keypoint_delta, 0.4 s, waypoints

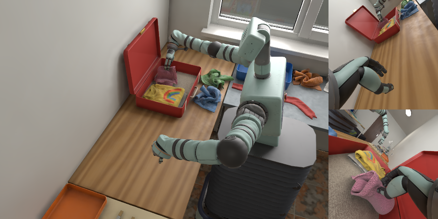R 72 1085 1586, -14 93 -34, -34 -37 -87, 2, tips 12 34 103, 18 47 105, 4 50 106. L 23 1037 860, 0 100 0, 32 0 -95, 31, tips 13 -17 105, 18 -61 105, 3 -61 105. Base. Camera 1171, 3 67 75, 100 -4 0

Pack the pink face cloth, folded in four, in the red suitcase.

R501504504501501504504506512t505527485i499481490m500488495 L500500500498500504501500496t500500500i500500500m500500500 B500500500
